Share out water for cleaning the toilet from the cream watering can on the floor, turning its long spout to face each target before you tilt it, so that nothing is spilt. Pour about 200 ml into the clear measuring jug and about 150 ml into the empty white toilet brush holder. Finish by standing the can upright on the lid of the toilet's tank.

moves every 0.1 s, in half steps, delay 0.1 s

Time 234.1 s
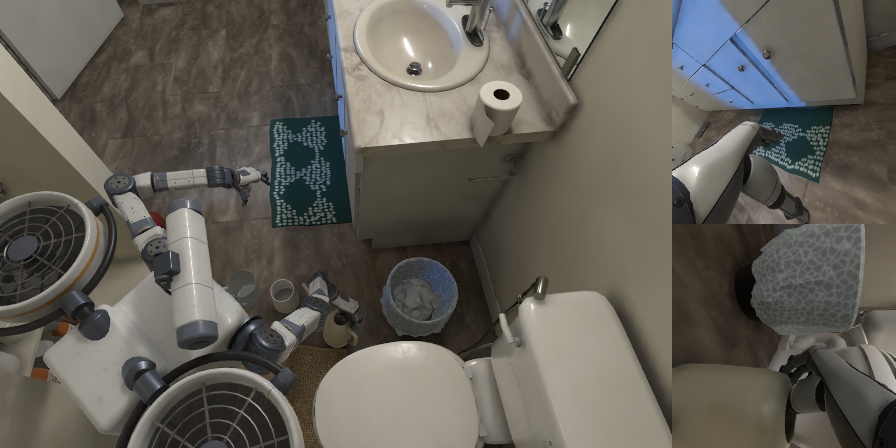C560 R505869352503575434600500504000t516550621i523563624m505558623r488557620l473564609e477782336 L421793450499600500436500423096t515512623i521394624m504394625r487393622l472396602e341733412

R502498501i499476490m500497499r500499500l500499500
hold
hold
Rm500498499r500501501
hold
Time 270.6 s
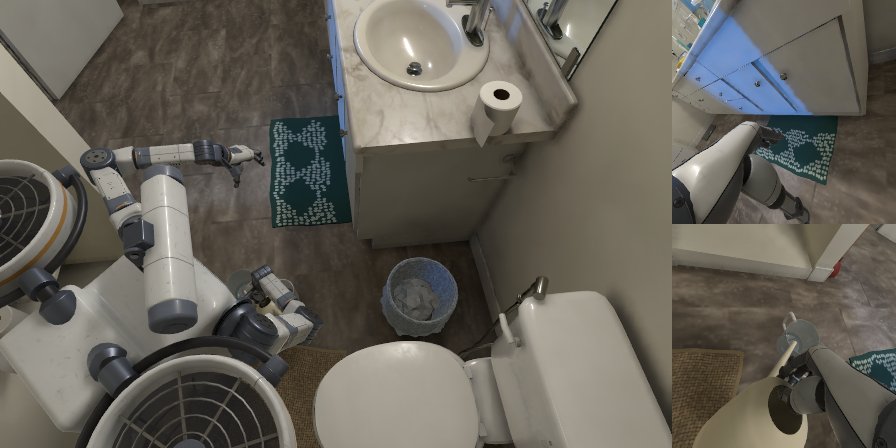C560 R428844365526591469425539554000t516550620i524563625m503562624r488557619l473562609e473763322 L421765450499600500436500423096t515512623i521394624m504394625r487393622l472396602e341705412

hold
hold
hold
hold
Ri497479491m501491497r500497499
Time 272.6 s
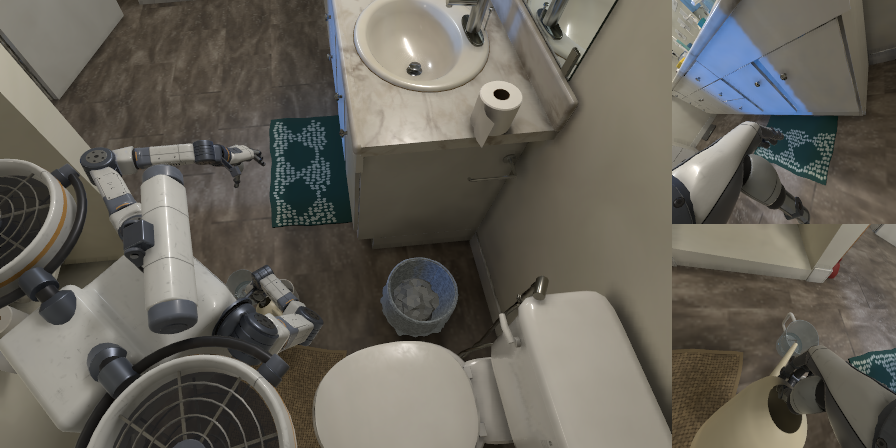C560 R428844365525592470425539554000t516551620i522563625m503562624r488555619l473562609e473763322 L421765450499600500436500423096t515512623i521394624m504394625r487393622l472396602e341705412

hold
hold
hold
hold
hold
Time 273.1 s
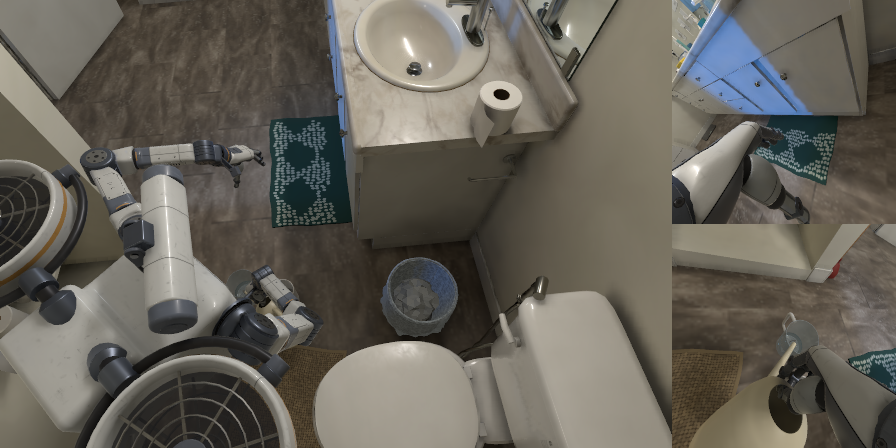C560 R428844365525592470425539554000t516551620i524562624m503562624r488555619l473562609e473763322 L421765450499600500436500423096t515512623i521394624m504394625r487393622l472396602e341705412

hold
hold
hold
hold
hold
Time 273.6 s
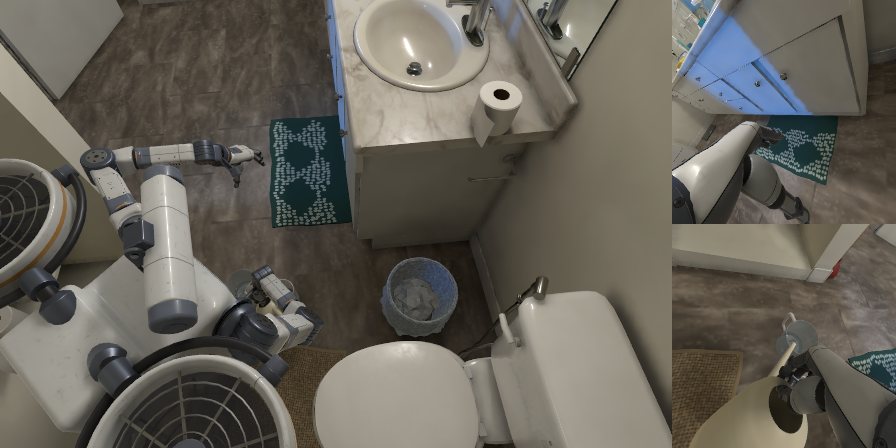C560 R428844365525592470425539554000t516551620i524562624m503562624r488555619l473562609e473763322 L421765450499600500436500423096t515512623i521394624m504394625r487393622l472396602e341705412

Rm501491496r501497498
hold
hold
hold
hold
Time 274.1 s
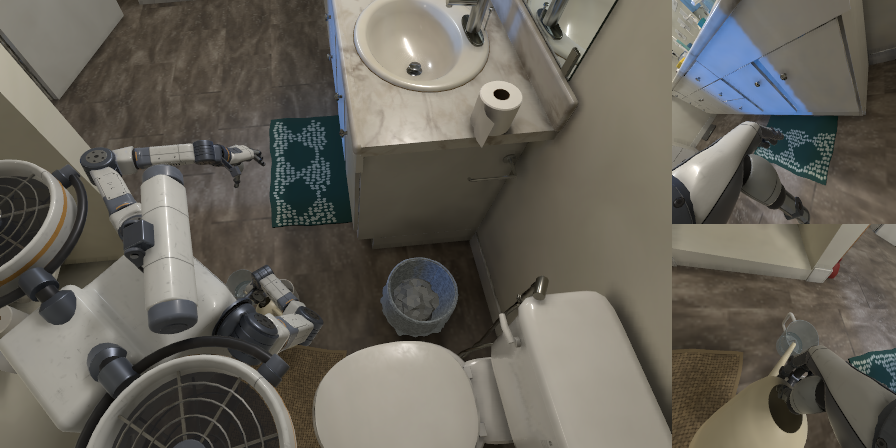C560 R428844365525592470425539554000t517551620i524562624m504562624r488555618l473562609e473763322 L421765450499600500436500423096t515512623i521394624m504394625r487393622l472396602e341705412

hold
hold
hold
hold
hold
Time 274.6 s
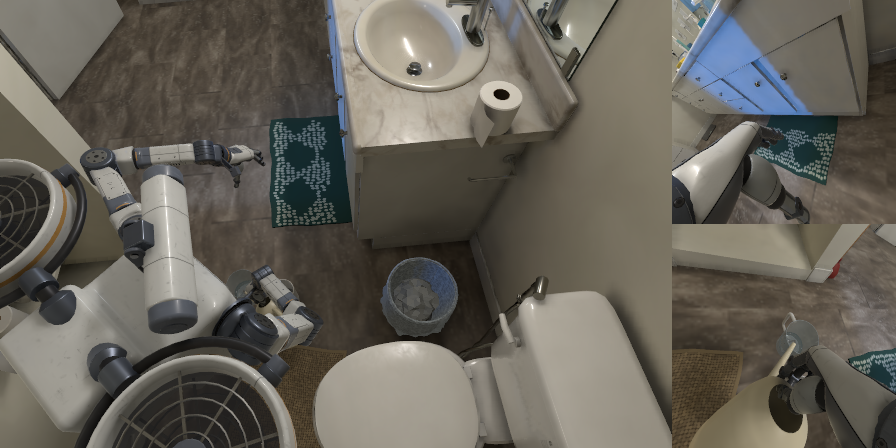C560 R428844365525592470425539554000t517551620i524562624m504562624r488555618l473562609e473763322 L421765450499600500436500423096t515512623i521394624m504394625r487393622l472396602e341705412

hold
hold
hold
hold
Rt502519490m501490495r500498499
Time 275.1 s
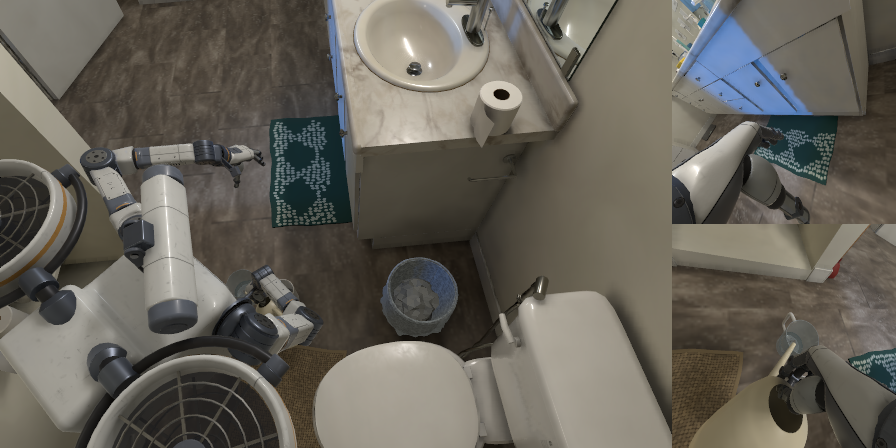C560 R428844365525592470425539554000t517551620i524562624m504562624r488555618l473562609e473763322 L421765450499600500436500423096t515512623i521394624m504394625r487393622l472396602e341705412

hold
hold
hold
hold
hold
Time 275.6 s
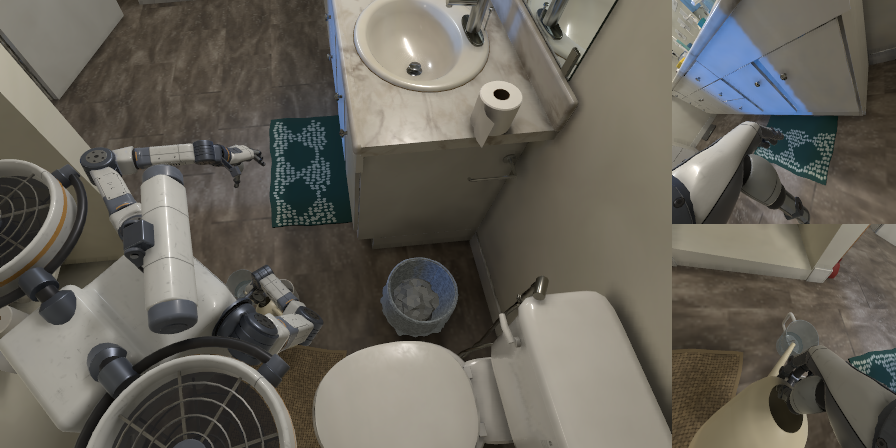C560 R428844365525592470425539554000t517551620i524562624m504562624r488556618l473562609e473763322 L421765450499600500436500423096t515512623i521394624m504394625r487393622l472396602e341705412

hold
R502500501500500500500
R504502501503500503500
R508506501508500509500
R508508501511500512500
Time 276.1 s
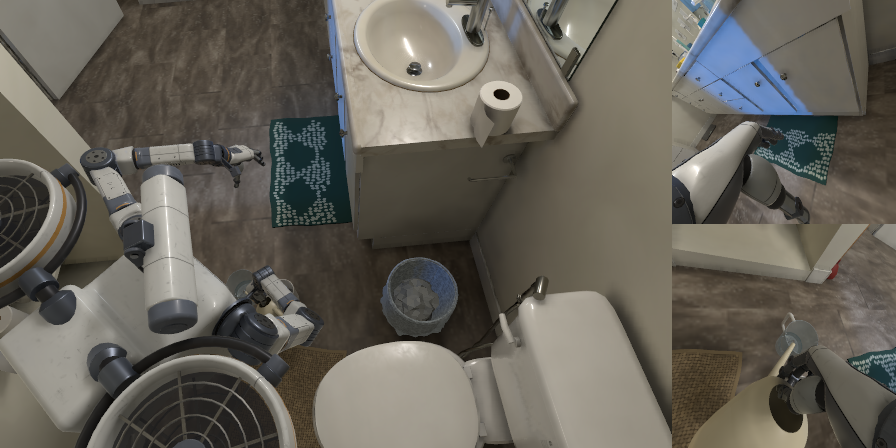C560 R428845365524593471425537554000t517551620i524562624m504562623r488556618l473562609e474763321 L421765450499600500436500423096t515512623i521394624m504394625r487393622l472396602e341705412

R511512499512500515500
R510512501511500517500
R513512500512500515500
R510510501511500512500
R508508501508500509500
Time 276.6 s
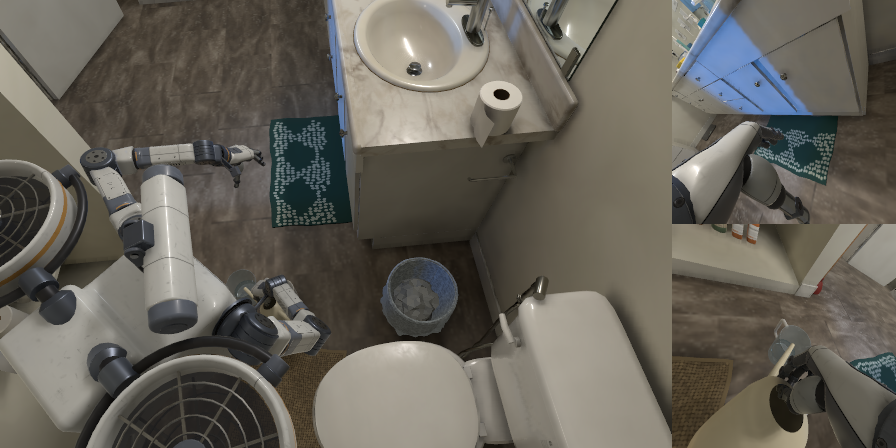C560 R430848366510598482420519558000t517551620i524562624m504561623r488555618l473562609e479763315 L421765450499600500436500423096t515512623i521394624m504394625r487393622l472396602e341705412

R506506502506500506500
R502502501503500503500
hold
hold
hold
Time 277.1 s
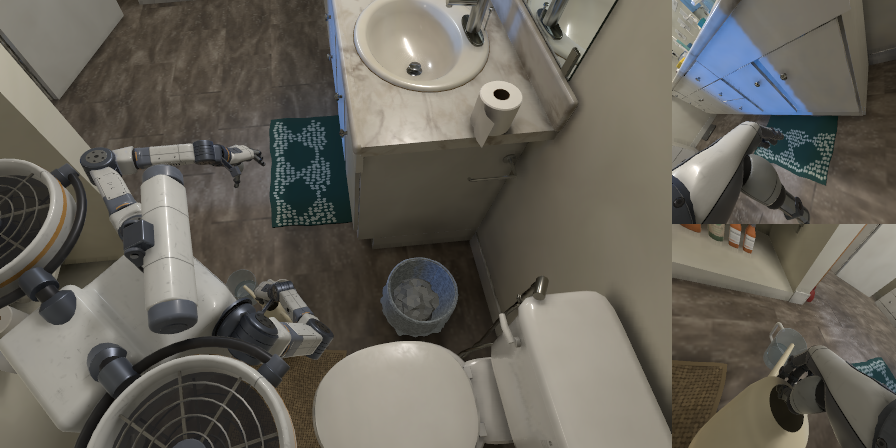C560 R431850366504599488420511558000t517550620i524562624m504561623r488555618l473562609e480763313 L421765450499600500436500423096t515512623i521394624m504394625r487393622l472396602e341705412

hold
hold
R504496499500498500500
R507494498503496503500
R513490494504492506500
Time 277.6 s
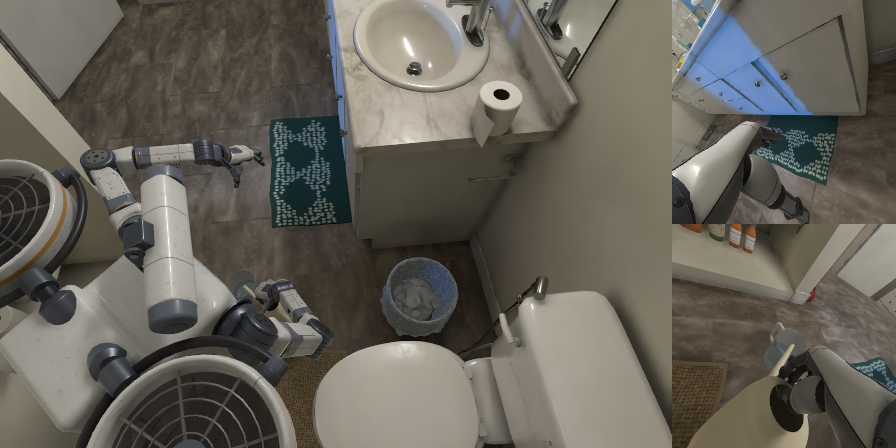C560 R431849366504599488419510558000t517550620i524562624m504561623r488555618l473562609e480763313 L421765450499600500436500423096t515512623i521394624m504394625r487393622l472396602e341705412

R517486493508490507500
R524484491509488510500
R527482488511486512500
R531480489511484512500
R533480490511482512500
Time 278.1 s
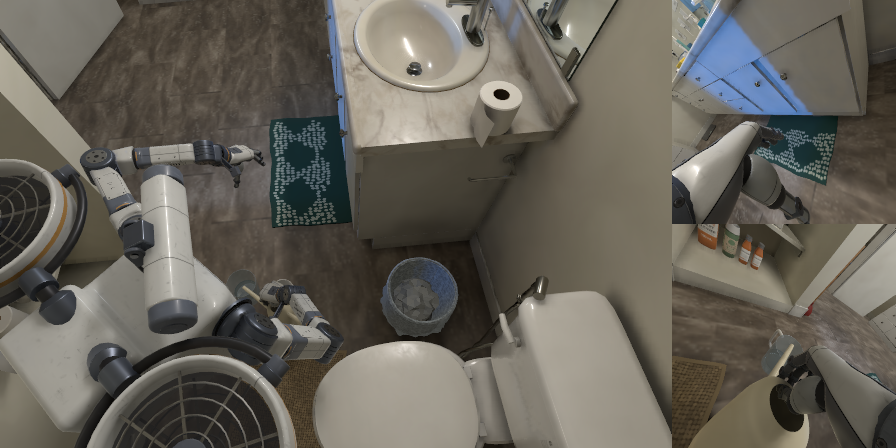C560 R436846364496600497413498550000t517550620i524562624m504561623r488555618l473562609e488760309 L421765450499600500436500423096t515512623i521394624m504394625r487393622l472396602e341705412

R536478493509480511500
R540478495508480513500
R541480497506480513500
R539480496504480512500
R535482497505482510500
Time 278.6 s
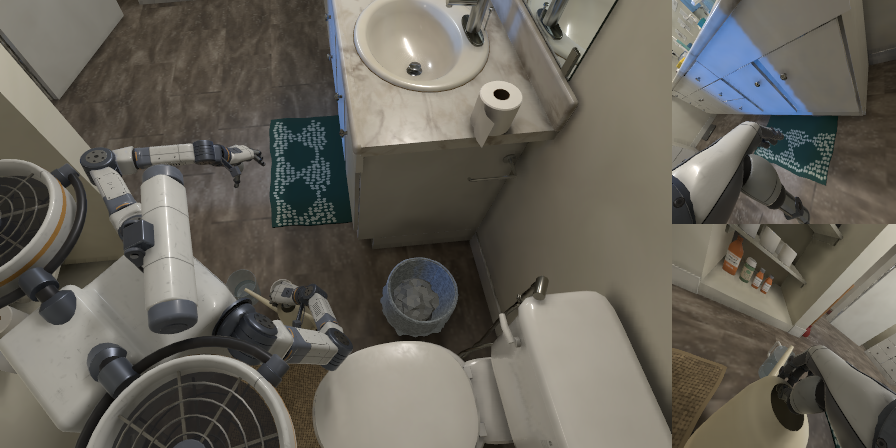C560 R446840362483599504407483533000t516550621i524561624m504561623r488555618l473562609e493757305 L421765450499600500436500423096t515512623i521394624m504394625r487393622l472396602e341705412

R530484498504486508500
R522488499503490505500
R515492501501494503500t502520489r500497499
hold
hold
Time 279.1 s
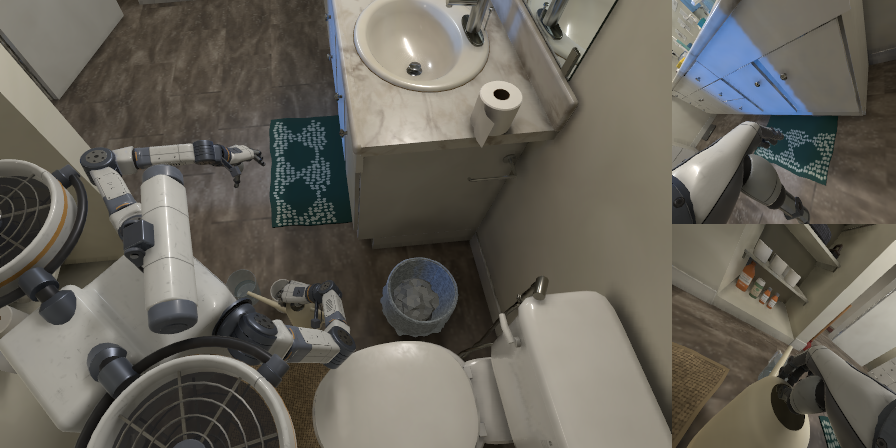C560 R453837362476597505406475521000t516550621i524561624m504561623r488555618l473562609e494756306 L421765450499600500436500423096t515512623i521394624m504394625r487393622l472396602e341705412

R500500500500500500500
hold
hold
hold
Lt500503499i500496498m500498499
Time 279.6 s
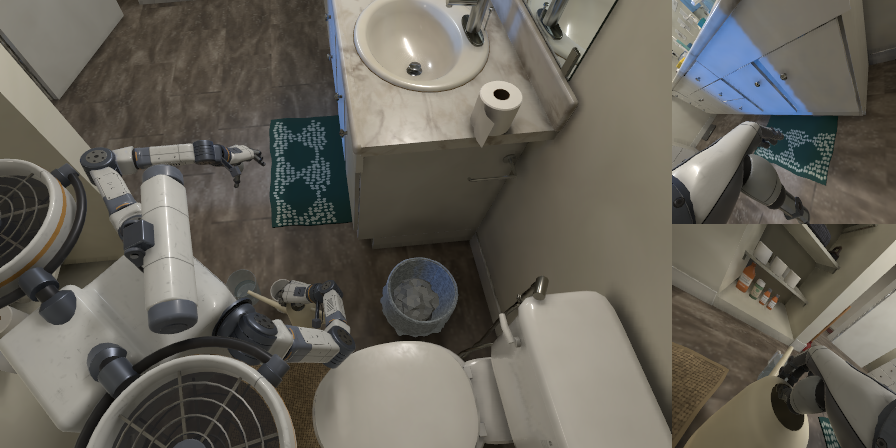C560 R453837362475597506406474521000t516550621i524561624m504560623r488554618l473562609e494756307 L421765450499600500436500423096t515512623i521394624m504394625r487393622l472396602e341705412

Lt500511495i500486493m500492496r500495498l500498499
Lt500518489i500481488m500485491r500487492l499493495
Lt500520485i500480486m500484489r500484489l498485488
Lt500514488i500486487m500484487r500484488l498483485
Lm500489491r500491492l499488488
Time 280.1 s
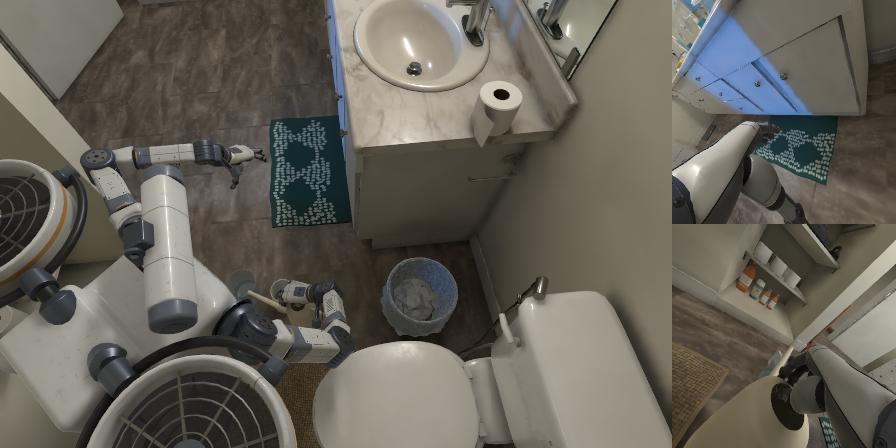C560 R453837362475597505406474521000t516550621i523561624m504560623r488554618l473562609e494756307 L421765450499600500436500423096t515529614i521378615m504380617r487382615l471390598e341705412

Lr500492494
Lr500495496l499496495
Ll499497496
L501500503501500498500
Ri496477489m500490495r501497499 L506500508505502497500l499497496
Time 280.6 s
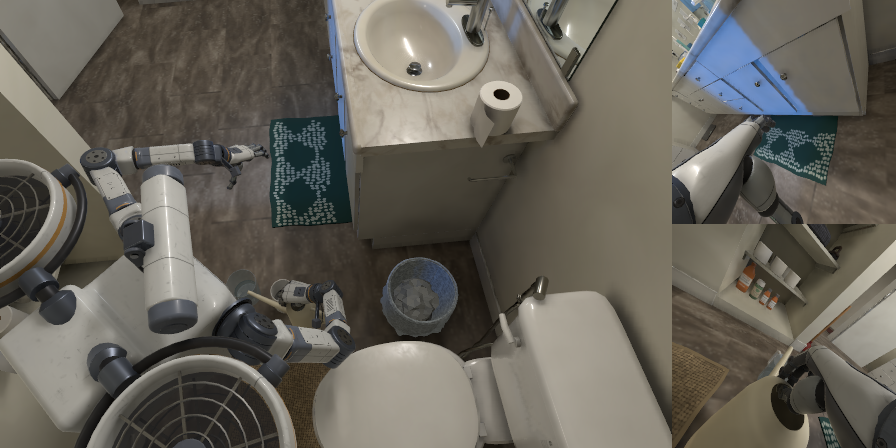C560 R453837362475597505406474521000t516550621i524561624m504560623r488554618l473562609e494756307 L421765450499600500436500423096t515536607i521370607m504370608r487369605l470378587e341705412

L512502515510506497500l499497496
L519502519513508494500
L525502525518510491500
L533504528522514491500
R500498500 L539506528525520489500
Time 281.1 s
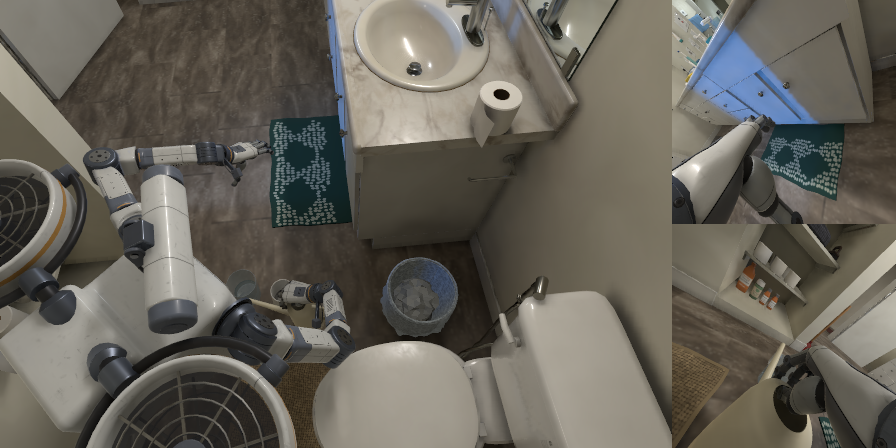C560 R453837362475597505406474521000t517548621i530557623m504559623r489554618l473562609e494756307 L425765454504600508433508426096t515536607i521370607m504370608r487369605l470377586e343705413

L545506524525524489500
Rt501523487i490480489m501491495r500496498 L549510517527530490500
L552516507529536489500
L555522493529542491500
Rt504523488i498480491 L554530478527548494500e524520510
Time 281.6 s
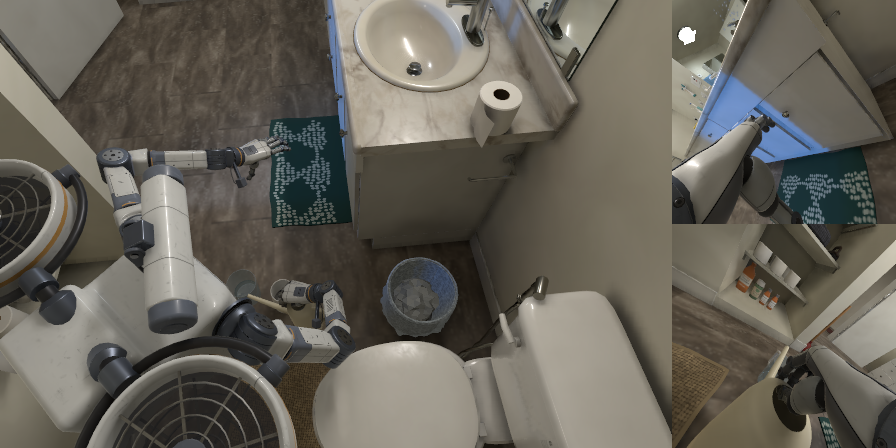C560 R453837362475597505406474521000t515548621i522559623m504559622r488553618l473562609e494756307 L439768461519593531418533452096t515536607i521370607m504370608r487369604l470377586e348710416

L551540460527556496500e528520512
L543554441521560501500
Ri495480489m500492496 L532570424517564506500
L517582413514568509500e525536502
L497592402509572516500e525536500
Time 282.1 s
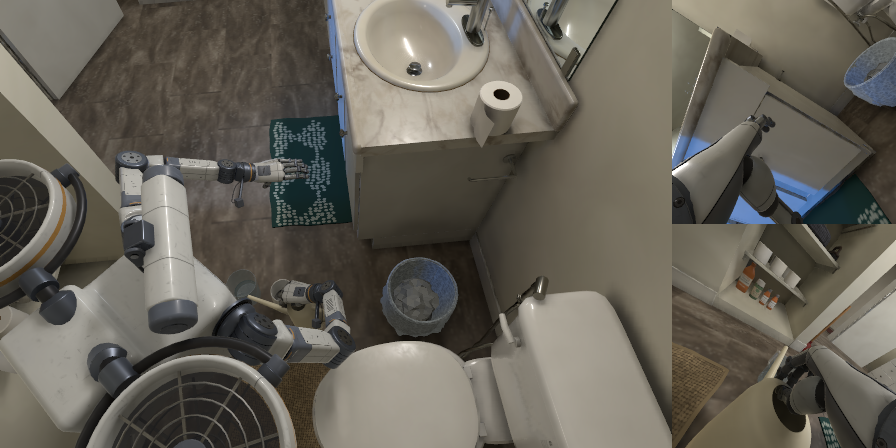C560 R453837362475597505406474521000t516548622i525558623m505559622r488553618l473562609e494756306 L452780448538586534408538507096t515536607i521370607m504370608r487369604l470377586e355716418

Ri497480490 L477602393505572523500e526536498
L456608394501570528500e526534498
L435606400500568532500e523536495
L418600407499568534500e520536492
L406594417496562537500e520534492
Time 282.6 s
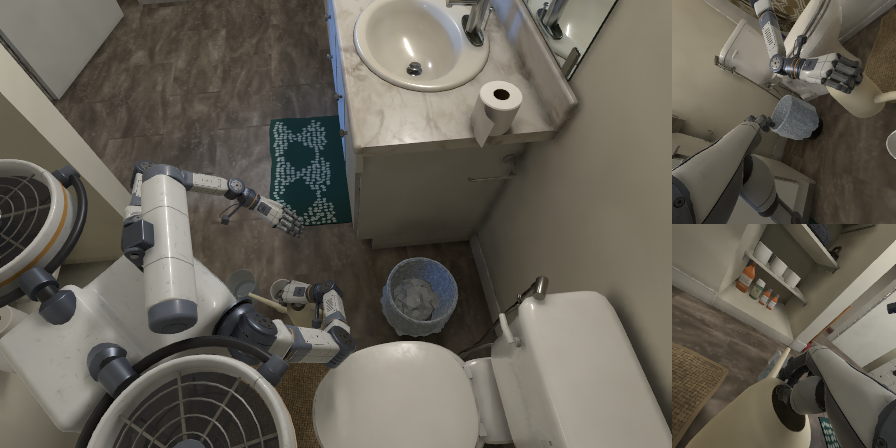C560 R453837362475597505406474521000t515548622i523559623m504558622r488553617l473562609e494756307 L444808419535593512427519566096t515536607i521370607m504370608r487369604l470377586e361726417

L399584432495556539500e520532492
L395570443495552540500e518530489
L395558454497548539500e517526489
L402546467498542537500e514524490
L414534479497536533500e512522489
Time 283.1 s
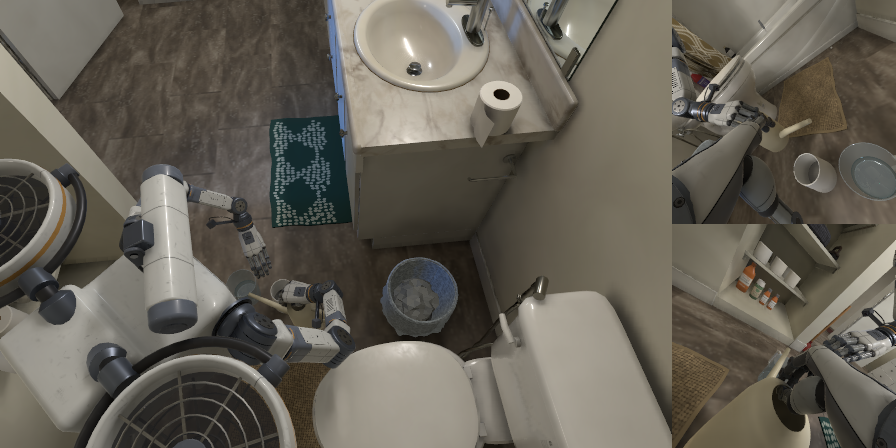C560 R453837362475597505406475521000t515548622i523559623m504558622r488553617l473562609e494756307 L415830400502600497468503595096t515536607i521370607m504370608r487369604l470377586e366735415

L427526486499530529500e510520491
L440518490501524523500e509516492
L455512495500518519500e506510494
L471506499500510513500e506508496
L485502499500506506500
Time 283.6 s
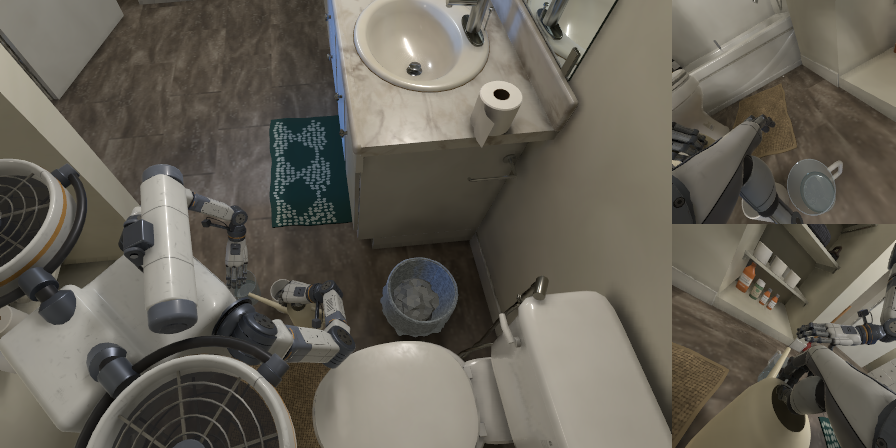C560 R453837362475597505406474521000t515548622i523559623m504558622r488553617l473562609e494756307 L395836397477597499494500600096t515536607i521370607m504370608r487369604l470377586e368740412

L496500501499502502500
L500500500
hold
hold
R500502500 L500502500
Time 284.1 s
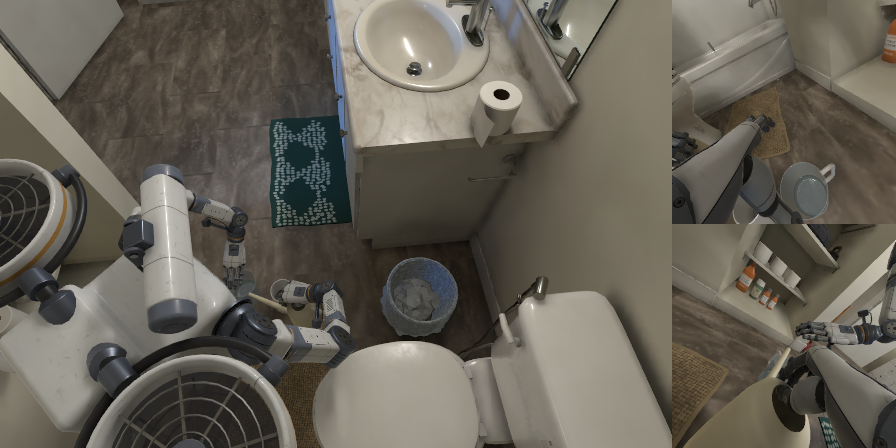C560 R453837362475597505406474521000t515548622i523559623m504558622r488553617l473562609e494756307 L393837396474597499496500600096t515536607i521370607m504370608r487369604l470377586e369740412

R500512500e506510502 L500512500e498512499
R500526500e506526502 L500528500e497530501
R502540501e502540501 L500542500e500542500
R502550501e494546504 L500552500e505548497
R500548500t505524487m501493497e496544505 L500550500e505546497
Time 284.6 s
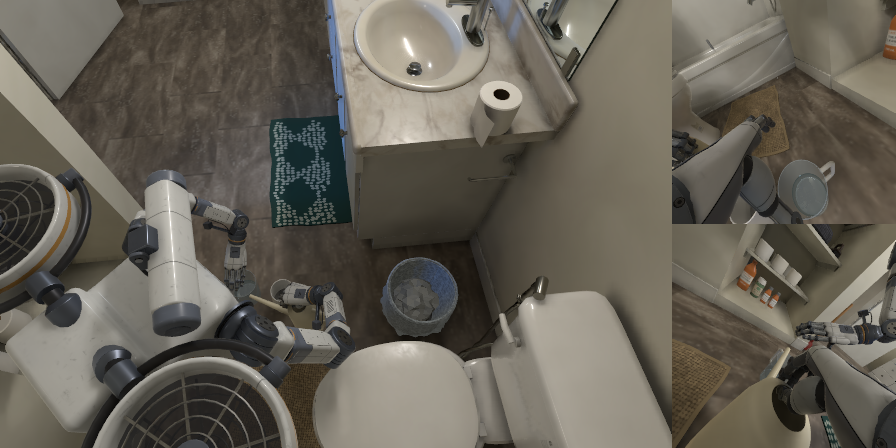C560 R453843362475597505406474521000t515548622i523559623m504558622r488553617l473562609e494761307 L393842396474597499496500600096t515536607i521370607m504370608r487369604l470377586e369746412

R500544500e499542502 L500546500e503544499
R502538501e502540501 L500540500e500540500
R502536501e503538499 L501538498e498538499
R500536500e503538499 L500538500e497538501
R500534500e505538497 L500536500e497538501
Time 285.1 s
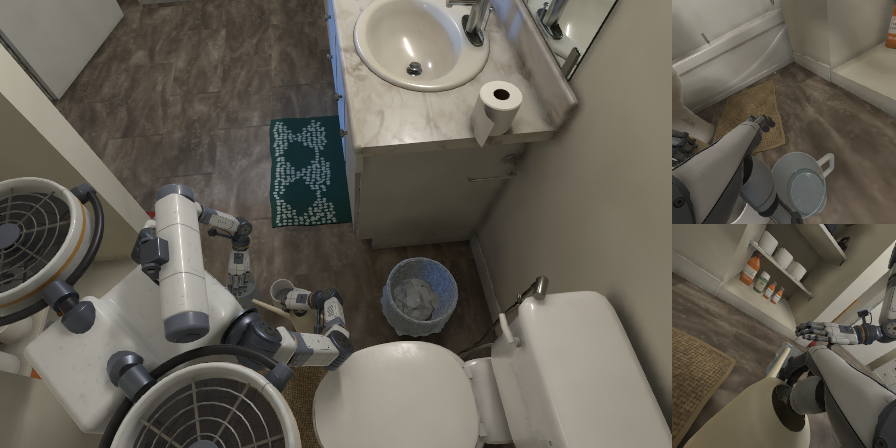C560 R453855362475597505406474521000t516548622i523559623m505559622r488552617l473562609e493773308 L393855396474597499496500600096t515536607i521370607m504370608r487369604l470377586e370758411

R500526500e510534495 L500526500e492530506
Le494516504
L500502500
R502498501
hold
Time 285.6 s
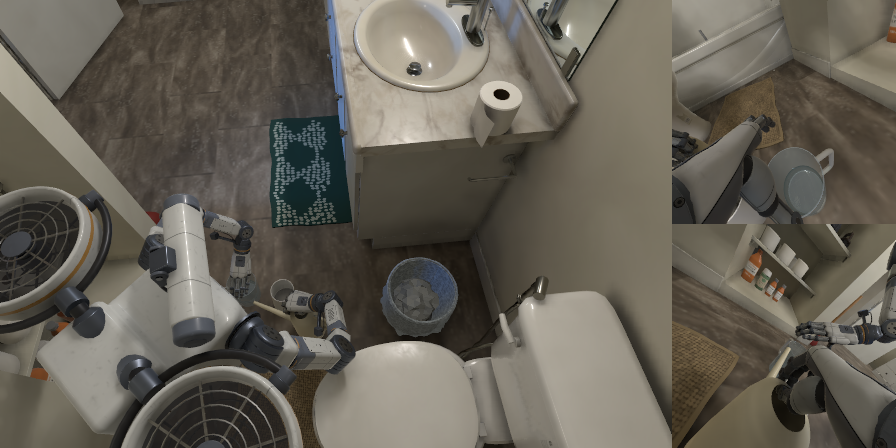C560 R453860362475597506406474521000t516548622i523559623m505559622r488553617l473562609e494779307 L393860396474597499496500600096t515536607i521370607m504370608r487369604l470377586e368764412

hold
R504504499501500504500
R507508498503500510500
R510510495504500512500
R512512496506500515500
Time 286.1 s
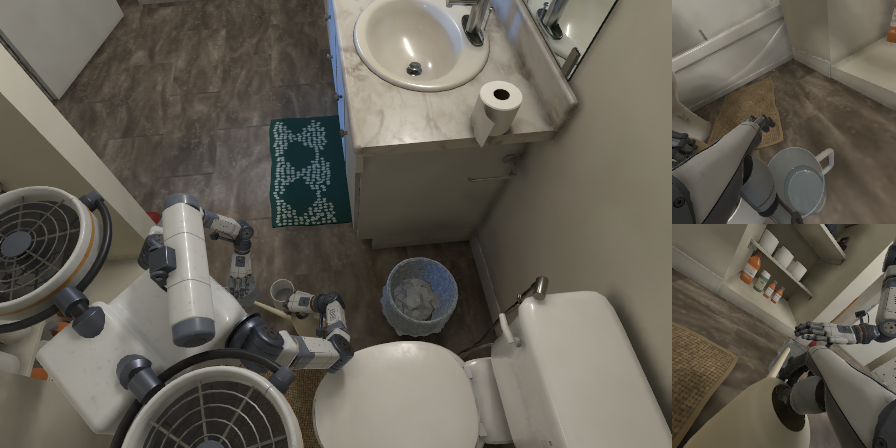C560 R453861362471596506407471521000t516548622i523559623m505559622r488552617l473562609e493780307 L393860396474597499496500600096t515536607i521370607m504370608r487369604l470377586e369764412

R513516498506500515500
R511518498504500512500
R507518498502500507500
R502518501m500494497
R500512500
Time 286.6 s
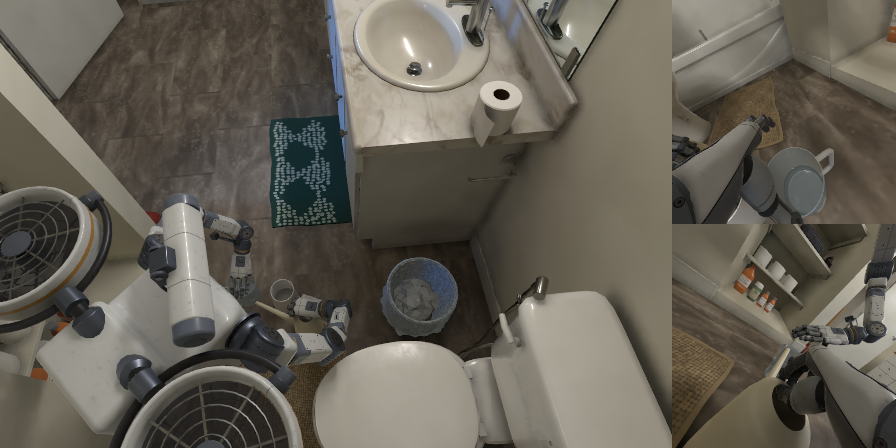C560 R456866361460591511411458519000t516548622i523559623m505558622r488552617l473562609e486783314 L393860396474597499496500600096t515536607i521370607m504370608r487369604l470377586e369764412

R500504500501500498500
hold
hold
R500502500t504519491i497484493m500495498r500498499 Lt500496504i500505505m500506505r500506505l501504504
R500504500t501506497i499495498m500498499r500499500 Lt500495505
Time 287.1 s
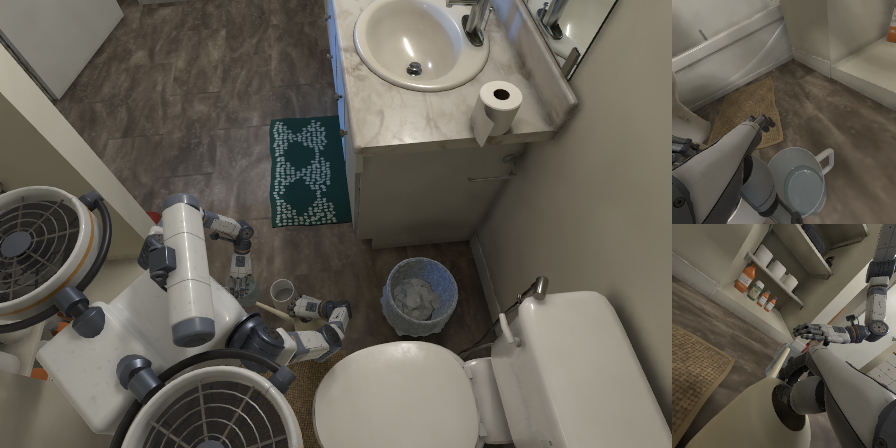C560 R456867361460591511411459519000t516548622i523559623m505559622r488552617l473562609e485783315 L393860396474597499496500600096t515536607i521370607m504370608r487369604l470377586e369764412

R499502502499500497500t500499500i501501500m500501500r500501500l500501500 Li500505504
R499500502498500493500t500497500i501503500m500503500r500504500l500504500 Lt500497503i500505503m500504503r500504503
R500500500495500490500t500495500i501504500m500505500r500505500l500506500 Lt500497502
R501498498496500488500t499473502i501519501m500520502r500517503l500512500 Lt500498501i500501501m500501500
R500496500495500484500t499473502i500522501m499518502l500512500 Lt500492504i500505503m500503501
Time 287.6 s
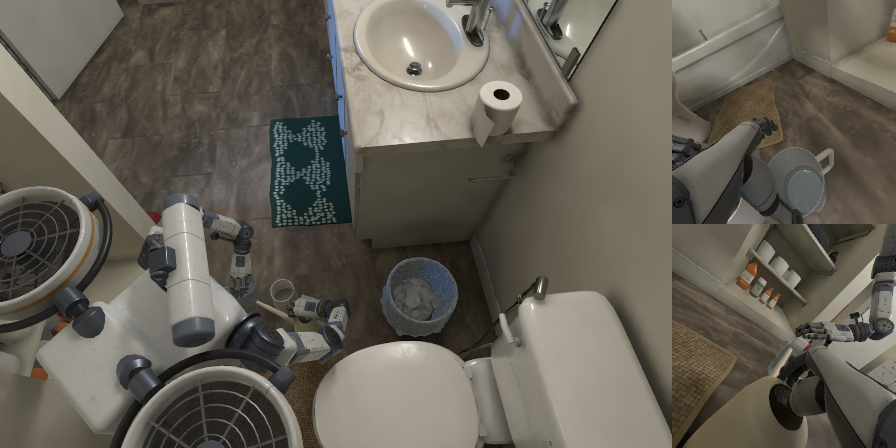C560 R455868361464593509409463520003t516545622i523563624m505562623r488555617l473566609e486783314 L393860396474597499496500600096t515530613i521378613m504377615r487377611l472384593e369764412

R498498499494500481500i498514501m499511502r500514503l500510500 Lt500499500i500499499m500501500
R497498501494500479500i498500500m499500500r499509501 Lt500494503i500503501m500502501
R496496501494500479500i498494500m500498500r499506501 Lt500503498i500498499m500499500
R496494501494502479500m500499500e527484496 Lt500498501i500501501m500500501
R497490501494502481500r500502500 Lt500493504i500504503m500502501
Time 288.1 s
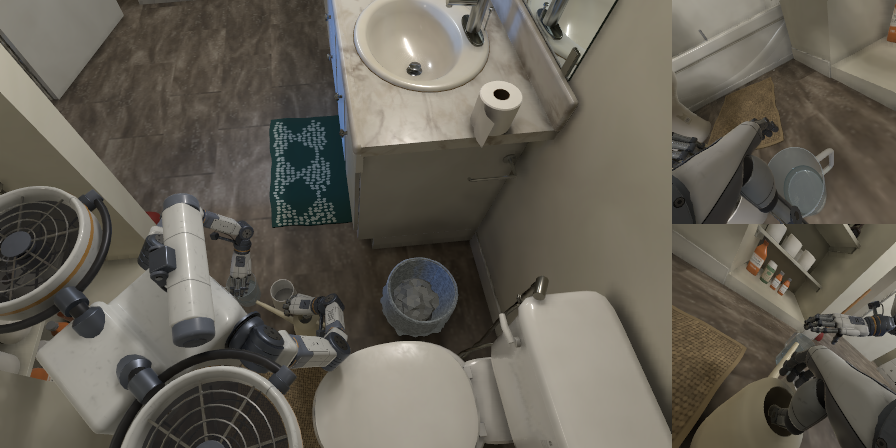C560 R456867361481598504404481521044t514518624i522578625m504576625r487575621l473579610e492781309 L393860396474597499496500600096t515525615i521380614m504379615r487377611l472384593e369764412

R500480500496500486500r500501500 L499506502t500487506i500507503m500504501
R500466500497500490500 L499512502i500506503
R502440501496500492500 L500520500t500509495i500495498m500497499
R507418498495502490500 L500528500
R525410489497508490500 L500532500
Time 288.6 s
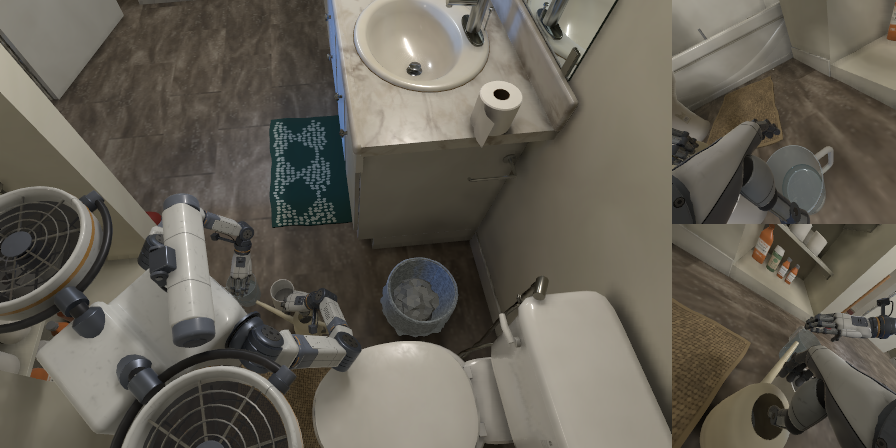C560 R456859361494600501403494523044t514518624i521576625m504577625r487577621l473579610e500775307 L393863397474597499496500600096t515516619i521384617m504381616r487377611l472384593e370766411

R544410483497514495500 L500532500
R558414479499518497500 L498530499
R564418479501520498500 L500528500
R570422475500518500500 L500522500
R573428472499514502500 L500518500
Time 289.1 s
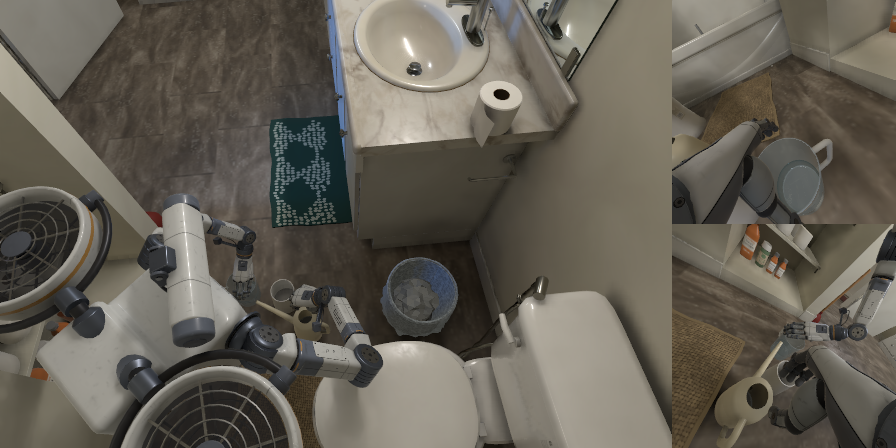C560 R468835357500600500406500535044t514518624i521576625m504577625r487577621l473579610e512760294 L393871397474597499496500600096t514527614i521378614m504378615r487377611l472383593e375771407

R581436473500512500500 L500516500
R586442470498510499500 L501516498
R589444469497508501500e506450458 L500514500
R587446468499506502500e503452461 L500512500
R584450471500506500500
